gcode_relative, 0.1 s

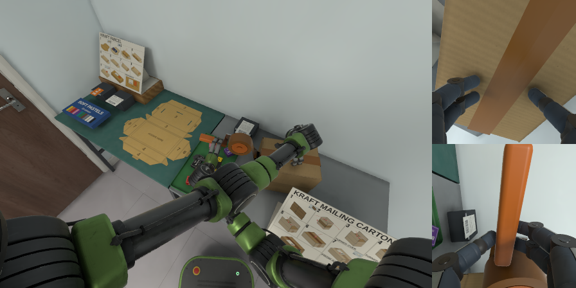R 633 18 219, 96 -27 0, 1 2 100, 16, tips 0 -16 145, 12 19 147, -12 15 145. L 587 -316 212, 1 -21 -98, 98 20 -3, 62, tips 0 40 146, 12 -39 147, -12 -39 146. Base. Camera 106 5 933, 59 3 -81, 6 -100 0

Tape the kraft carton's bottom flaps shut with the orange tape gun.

T1 G91 G1 X0.5 Y1.1 Z0.7 A0.0 B0.0 C0.0 S0.7
T2 G91 G1 X0.0 Y0.0 Z3.0 A0.0 B0.0 C0.0 S66.3
T2 M100 (thumb) 0.0 3.7 -0.7
T2 M100 (index) 0.0 -4.4 0.0
T2 M100 (middle) 0.0 -2.3 -0.1
